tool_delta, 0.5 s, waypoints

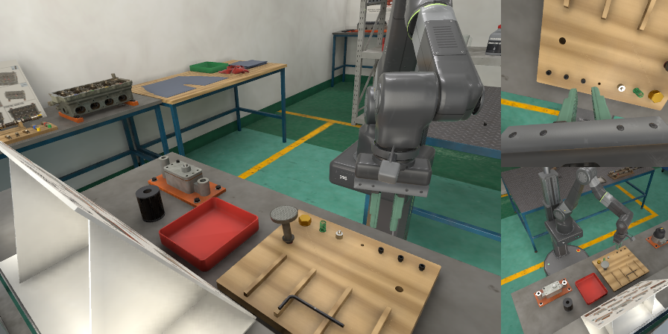R 213 372 469, -1 100 -1, -93 0 36, 22. Base. Camera 465, -3 46 89, 100 7 0

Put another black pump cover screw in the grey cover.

R498498557500498496500 B500500500
